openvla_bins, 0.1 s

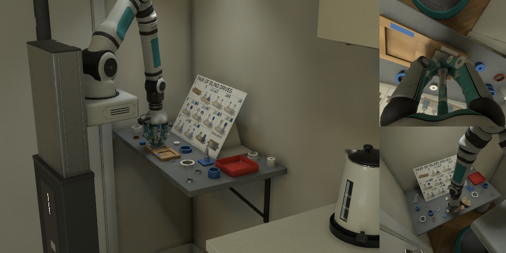R -143 66 2234, 1 95 31, 2 -31 95, 16, tips 0 -15 146, 14 -5 146, 10 13 146, -10 14 147, -16 -5 146. Base. Camera 792, -1 -95 -31

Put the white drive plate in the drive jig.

128 128 128 128 128 128 2 128 128 128 128 128 128 128 128 128 128 128 128 128 128 128 128 128 128
